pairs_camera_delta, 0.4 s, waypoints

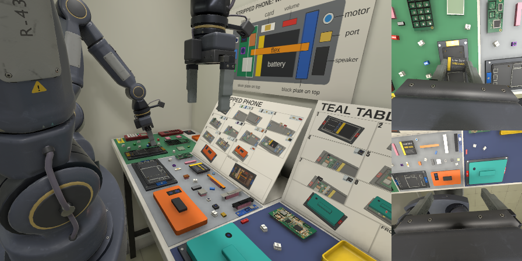R 21 -62 411, -3 96 27, 50 25 -83, 110. L -193 47 877, 22 91 35, 33 27 -91, 43. Base. Camera 348, 3 -96 -28

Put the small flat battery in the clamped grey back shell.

R: position x=+0 y=+0 z=+0 rotation rx=+0.1 ry=+0.0 rz=-0.1 | L: position x=-45 y=+17 z=-14 rotation rx=-0.2 ry=-10.1 rz=-2.5 grip=-4 | base forward=+0 left=+0 turn_left=+0.0
